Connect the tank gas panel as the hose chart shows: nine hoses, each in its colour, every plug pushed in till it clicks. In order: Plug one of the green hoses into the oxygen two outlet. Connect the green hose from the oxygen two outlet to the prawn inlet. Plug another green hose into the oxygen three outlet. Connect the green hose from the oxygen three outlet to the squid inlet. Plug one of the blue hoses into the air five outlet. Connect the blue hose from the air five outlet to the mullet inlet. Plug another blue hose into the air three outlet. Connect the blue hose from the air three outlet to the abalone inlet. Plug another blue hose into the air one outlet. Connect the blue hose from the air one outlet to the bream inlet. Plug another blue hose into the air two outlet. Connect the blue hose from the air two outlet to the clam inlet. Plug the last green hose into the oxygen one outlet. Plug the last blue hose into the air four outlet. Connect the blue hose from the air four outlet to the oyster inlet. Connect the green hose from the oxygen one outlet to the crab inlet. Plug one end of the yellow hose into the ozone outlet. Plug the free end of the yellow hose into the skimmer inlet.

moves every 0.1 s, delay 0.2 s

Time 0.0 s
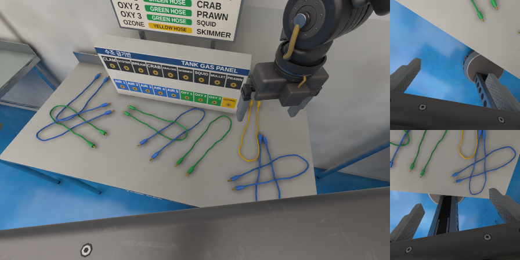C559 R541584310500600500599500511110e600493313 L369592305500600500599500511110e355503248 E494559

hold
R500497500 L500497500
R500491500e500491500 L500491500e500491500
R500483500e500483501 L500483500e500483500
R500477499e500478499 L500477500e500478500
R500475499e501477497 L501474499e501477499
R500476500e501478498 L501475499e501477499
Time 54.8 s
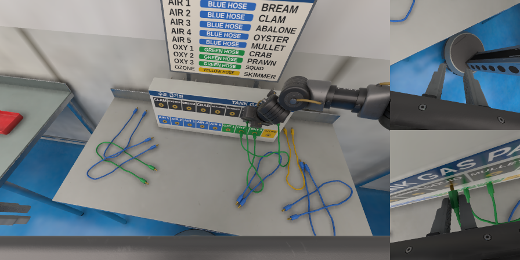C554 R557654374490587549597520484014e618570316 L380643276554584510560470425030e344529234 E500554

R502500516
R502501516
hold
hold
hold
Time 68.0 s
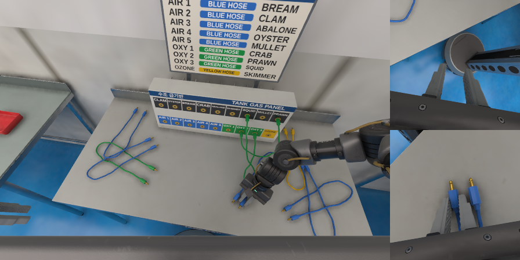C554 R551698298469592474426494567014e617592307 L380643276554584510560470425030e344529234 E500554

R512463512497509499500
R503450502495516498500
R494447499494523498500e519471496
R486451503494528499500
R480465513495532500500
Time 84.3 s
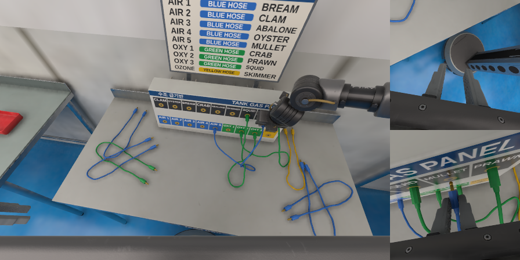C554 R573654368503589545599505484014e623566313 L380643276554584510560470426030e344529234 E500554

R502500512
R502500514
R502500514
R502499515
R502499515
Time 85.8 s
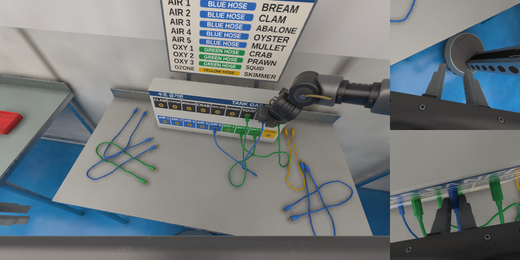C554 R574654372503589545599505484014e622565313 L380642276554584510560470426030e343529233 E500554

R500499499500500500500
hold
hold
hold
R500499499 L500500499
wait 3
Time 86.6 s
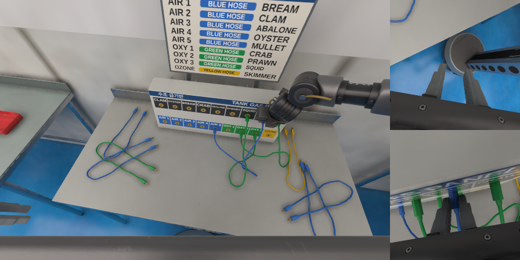C554 R574654372504589545599504484014e621565314 L380643276554584510560470426030e344529233 E500554

R500499499500500500516
hold
hold
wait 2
R500492496500498501500
R498479490501494501500
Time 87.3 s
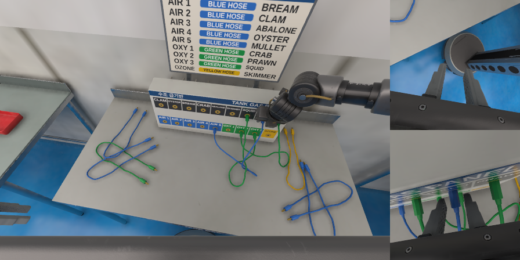C554 R574653372504589545599504484030e622565314 L380643276554584510560470425030e344529234 E500554

R500474479502485502500
R504478468502475503500
R511491458501469503500
R519506451500467502500e545501445
R524517448500468501500e539502444
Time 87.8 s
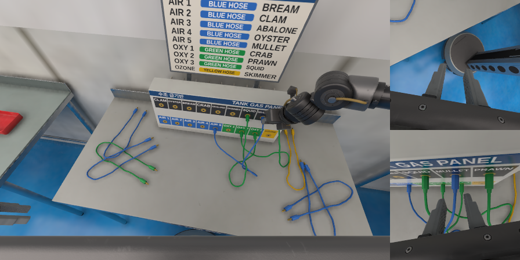C554 R576644359485588545598508518030e638561299 L380643276554584510560470425030e344529234 E500554

R524521448500469501500
R525523448500470500500
R525523448500470500500
R526523448500471500500
R527523447500471500500
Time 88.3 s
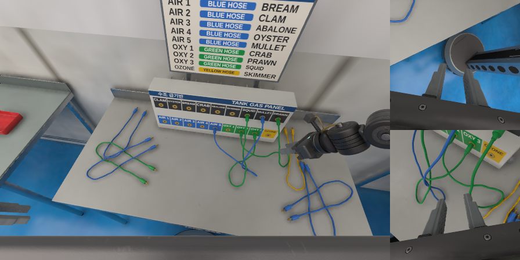C554 R589654330462588529572508569030e654562272 L380642276554584510560470425030e344529234 E500554

R527523447501470500500
R526523448501470500500
R526525448500470499500
R525528449500469499500
R518532456502468500500e497508509
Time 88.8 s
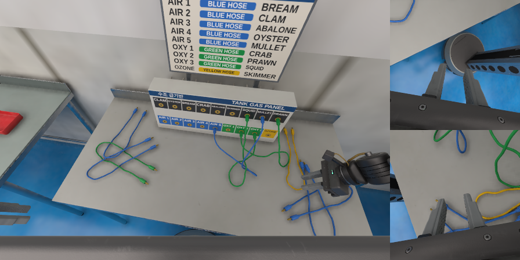C554 R603667302452588506525507597030e658562258 L380642276554584510560470425030e343529234 E500554

R508537467503470500500
R500535480503475500500
R495529490502482500500
R495518496502490500500
R498506499501496500500
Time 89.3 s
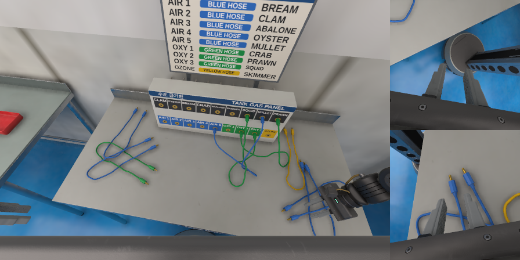C554 R607685286454588486475503597030e654570266 L380643276554584510560470426030e343529234 E500554

R500500499
hold
L500500500
hold
hold
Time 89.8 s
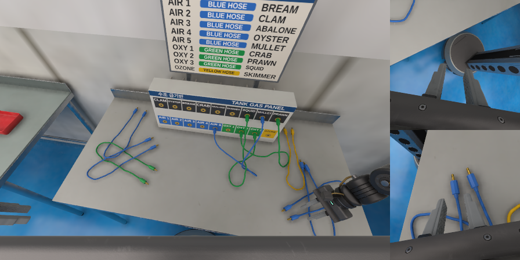C554 R607687286454588485472502596030e654571268 L380643276554584510560470425030e343529234 E500554

hold
hold
R492512497502500497496
R485524495503500494500
R485524495
R491517497501501498500
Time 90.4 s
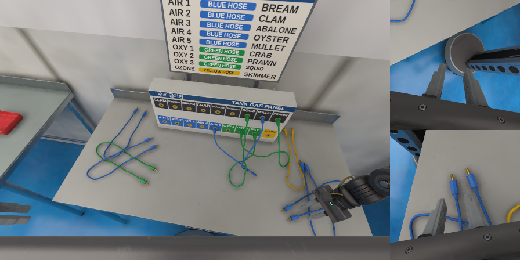C554 R604691285457589486472501596030e652575270 L380643276554584510560470425030e343530234 E500554

R495511499
R498505499
R500502500
R500501500
hold
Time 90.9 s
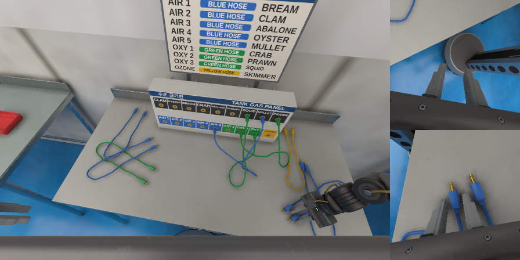C554 R601698284460591488472501596026e650579272 L380643276554584510560470425030e344529234 E500554

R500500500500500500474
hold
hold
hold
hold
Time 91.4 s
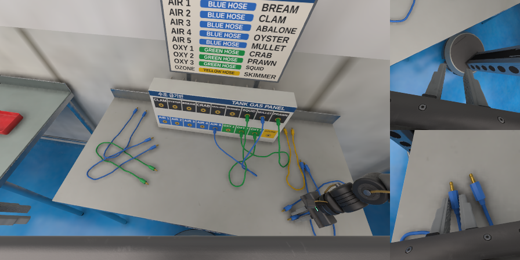C554 R601698284460591488472501596014e650579272 L380643276554584510560470425030e344530234 E500554

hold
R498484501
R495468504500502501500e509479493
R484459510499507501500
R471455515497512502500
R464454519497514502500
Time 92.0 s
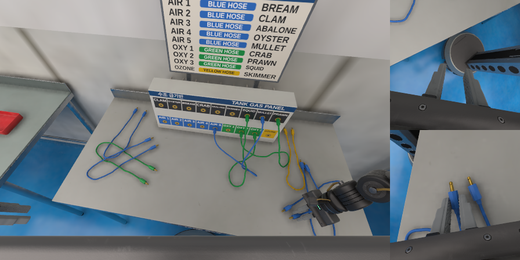C554 R597686286459590490477501597016e653572269 L379642276554584510560470425030e343529234 E500554

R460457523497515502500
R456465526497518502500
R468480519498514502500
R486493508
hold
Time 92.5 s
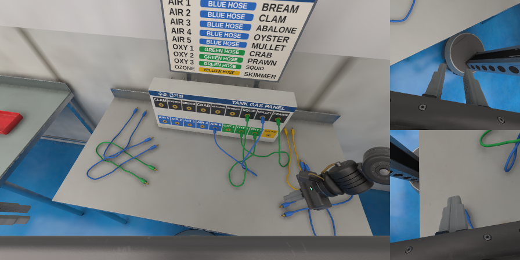C554 R578667297454589498505505600000e653568272 L380642276554584510560470426030e344529234 E500554

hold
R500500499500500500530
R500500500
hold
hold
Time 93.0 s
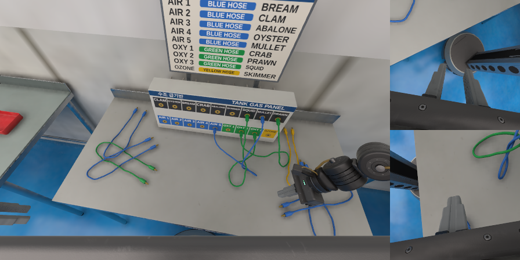C554 R577666297454589498506505600000e652568273 L379642276554584510560470425030e343529234 E500554

hold
hold
R501498499
R502488492500499501500
R506482486500497503500
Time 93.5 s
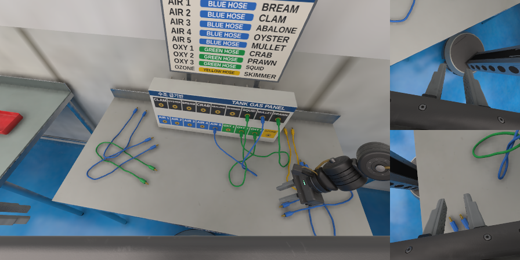C554 R577666297454589498506505600030e653568273 L380642276554584510560470425030e344529234 E500554

R520495487499491502500
R535513492499485501500
R544526504500484500500
R546533514501484498500
R539537515502485498500
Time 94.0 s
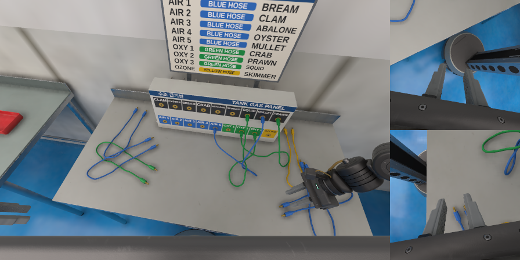C554 R588666293452587490490506599030e655565267 L380642276554584510560470425030e344529234 E500554

R527538512502488499500e488515524
R511532504501492501500
R498523499501496501500
R495513497501499501500
hold
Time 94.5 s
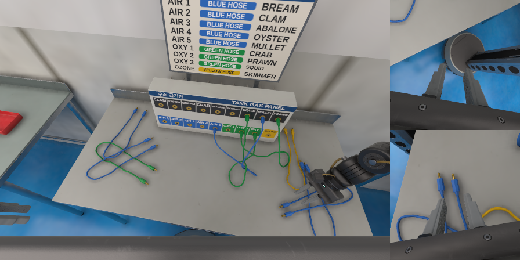C554 R602684298455588482468503595030e650573277 L380642276554584510560470426030e344529233 E500554

hold
hold
R492513499501501500496
R485525497
R487523496
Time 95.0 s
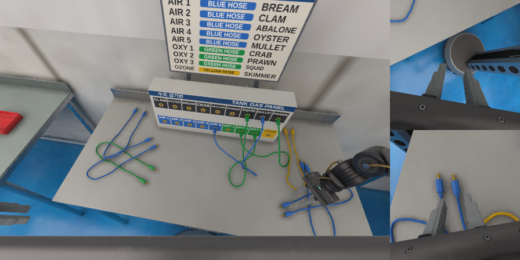C554 R601687297455587483468502595030e649576278 L380642276554584510560470425030e344529234 E500554

R491516497
R495510498
R497506499
hold
hold
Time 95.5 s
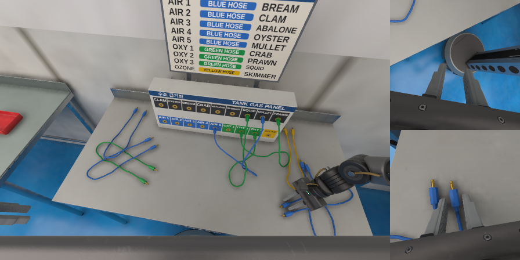C554 R596697296454587483469502595026e645582280 L380642276554584510560470426030e344529234 E500554

R500500500500500500474
hold
hold
hold
hold
hold
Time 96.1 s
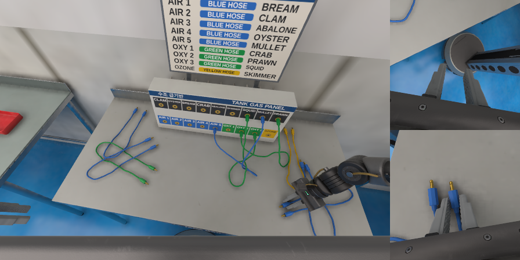C554 R595697296454587484469501595014e645582280 L380642276554584510560470426030e344529234 E500554

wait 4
R500500499
hold
R500500499
hold
hold
R500484501
R498467503501500499500
R491455506e512472493
R483448509501500499500e510471495
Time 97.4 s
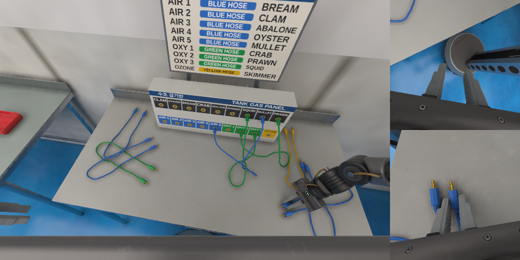C554 R595693296455588484469501595014e648577278 L379642276554584510560470426030e343529233 E500554

R476447513501501498500e506476499
R471450516501504499500e502480504
R464458523500509500500
R457469529499515500500
R452482532498520501500
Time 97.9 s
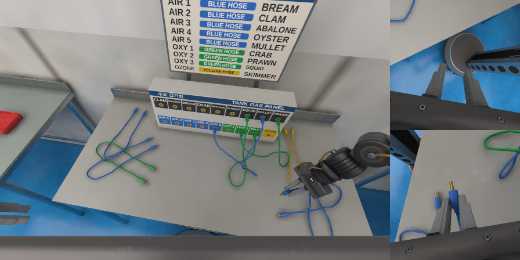C554 R584666303456589489474499596014e650566279 L380643276554584510560470425030e344529234 E500554

R449492535498523502500
R448499537497525502500
R449502537497526503500e470514536
R449503536498527503500
R449503537499527503500
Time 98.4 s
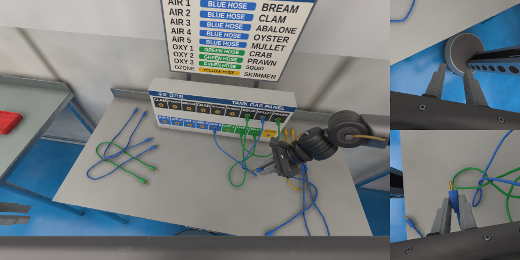C554 R557659321453588503514504599014e638571297 L380642276554584510560470426030e344529234 E500554

R450503537499527504500
R450503537499527504500
R450502538499527504500e454515529
R450503538500527503500e449514528
R451503537500526503500e446515524
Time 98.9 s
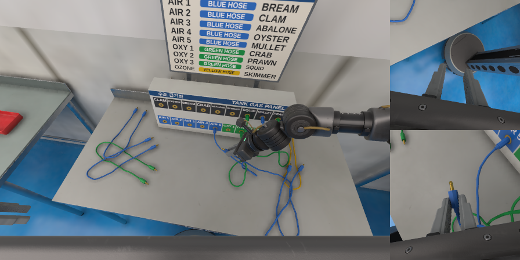C554 R529661341454585524560510580014e616581314 L379642276554584510560470425030e343529234 E500554

R451503537500527504500e443516520
R452503537501527504500e439515516
R454506536501528503500e435516512
R457511535501530502500e430519505
R464519530499532502500e430520498
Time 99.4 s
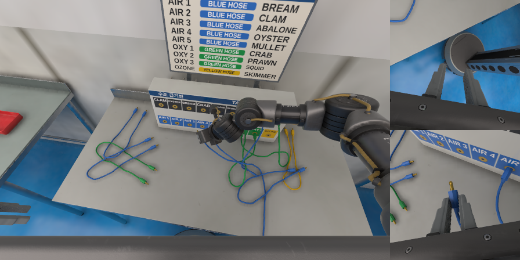C554 R501663362465583544590516541014e583589324 L380642276554584510560470426030e344529234 E500554

R481532519496531501500
R499542509494527500500
R507536508496518499500
R507523512498508499500
R505512509
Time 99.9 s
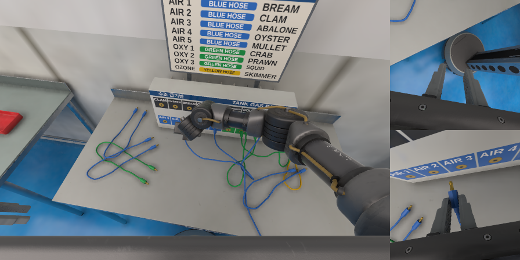C554 R490678373490585551598519488014e556600319 L380643276554584510560470426030e344529234 E500554

hold
hold
hold
hold
hold
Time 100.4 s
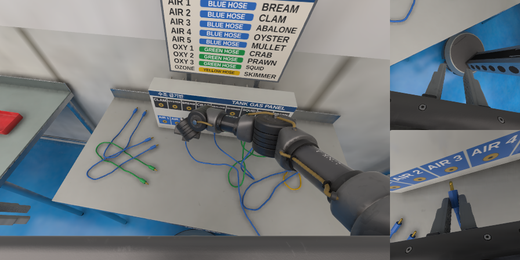C554 R490682376492586551597518484014e553601318 L380642276554584510560470426030e344529234 E500554

hold
R502500500
R501500500
hold
hold
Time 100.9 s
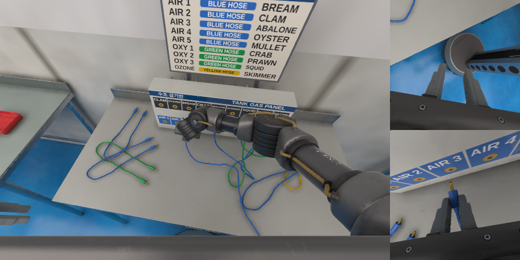C554 R491682376492586551597518484014e553601318 L380642276554584510560470426030e344529234 E500554

hold
R502503503
R503506505
R502505506
R501502506
R501500507
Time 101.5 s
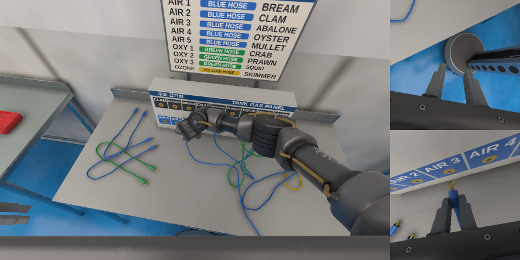C554 R492684377493586550597518484014e552601318 L380642276554584510560470426030e344529234 E500554

R501500507
R502500509
R502499509
R502499510
R502500510
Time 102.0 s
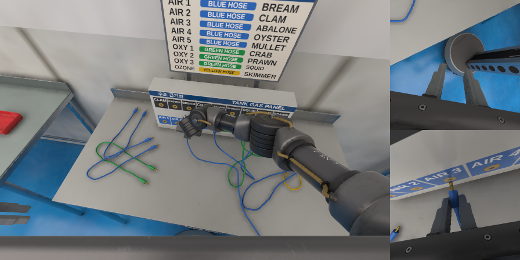C554 R492685382492586550597518484014e550600318 L380642276554584510560470425030e344529234 E500554

R503499512
R503500513e492494501
R504500515
R504500516
R504500516
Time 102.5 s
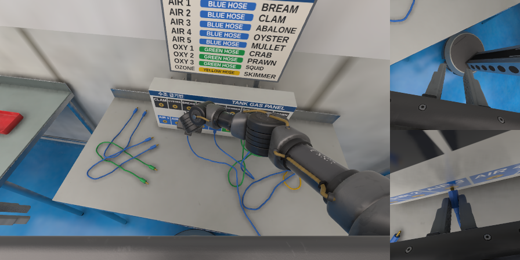C554 R492685386492587549597518485014e546598320 L380642276554584510560471425030e344529235 E500554

R503500512502501500500
hold
hold
R502500505
R501500499
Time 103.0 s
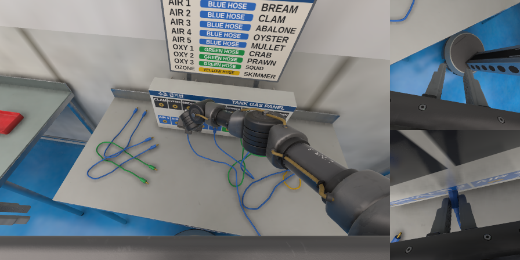C554 R493684387492587548597518485014e545598320 L380642276554584510560471425030e344529235 E500554

R501500498
hold
hold
hold
R500500500500500500500
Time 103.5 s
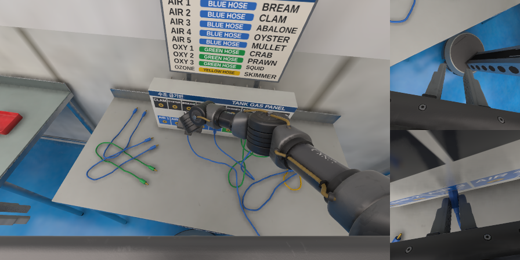C554 R492684385492586550597518485014e548599318 L380642276554584510560470426030e344529233 E500554

hold
hold
hold
R500500499500500500516
hold
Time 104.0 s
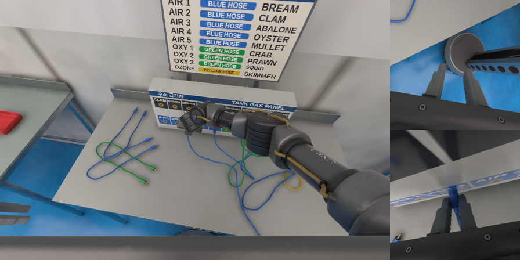C554 R492684385492586550597518485014e548599319 L380642276554584510560470426030e344529234 E500554

hold
hold
R501499499
R500489494
R500477486500499500500
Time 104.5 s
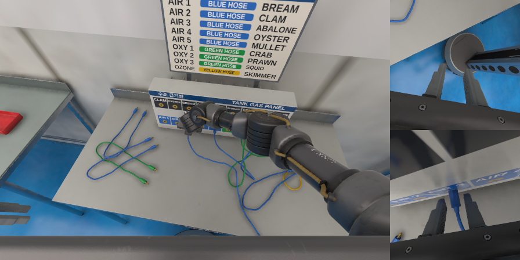C554 R493684385492586550597518485030e548599319 L380642276554584510560470425030e344529234 E500554

R501467473501497500500
R502464462501496499500e531496505
R511471454500494500500e535501501
R522484449498492501500e543508496
R530496447497492502500e548512491
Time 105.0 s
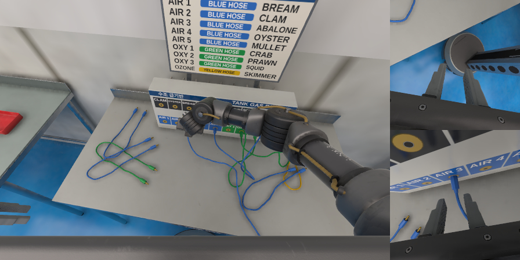C554 R493670371489585551598518490030e564598321 L380642276554584510560470425030e344529234 E500554

R534501449497492502500e548511487
R536503449497492502500e548509484
R536504448497492502500e548508481
R536504447496492502500e548506479
R535504448496492502500e548505476
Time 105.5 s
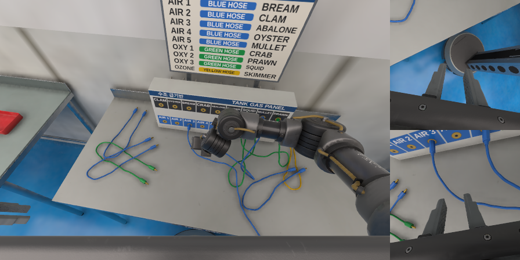C554 R510668343479587545598522504030e591603314 L379642276554584510560470425030e344529234 E500554

R536504448496491502500e549503470
R536504448496491501500
R536504448496492502500
R536504448497492502500
R535503449497491502500
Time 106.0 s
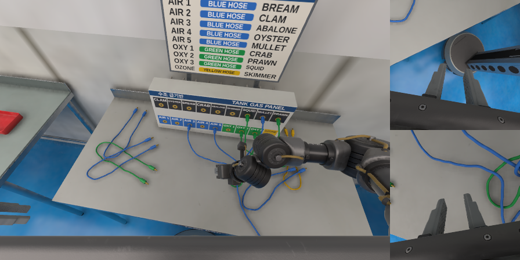C554 R530670315470589535595526517030e618605296 L380642276554584510560470426030e344529234 E500554

R536503447496491502500
R536504448497491501500
R536508450498491499500
R530518460499490493500
R523529471501489486500
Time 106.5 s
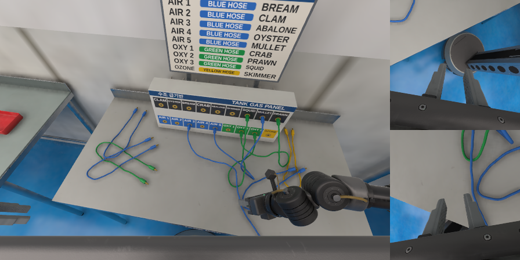C554 R549672287463590524591529531030e643600263 L380642276554584510560470425030e344529234 E500554

R513531486503491484500
R504526498504495486500
R500516502503497491500e488516500
R500506501e495506503
hold
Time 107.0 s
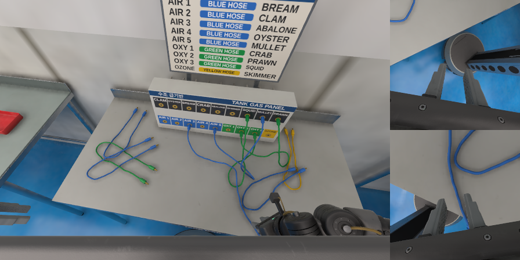C554 R558686277481595523589507544030e640608256 L380642276554584510560470426030e344529233 E500554

hold
R500500500
hold
R498505501500500500492
R495518504
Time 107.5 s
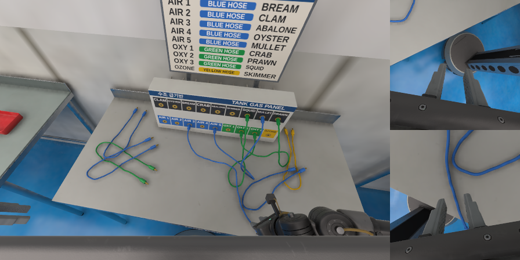C554 R558686278482595524589505545030e640608256 L380642276554584510560470426030e344529234 E500554

R493527507
R494525507
R496518505
hold
hold
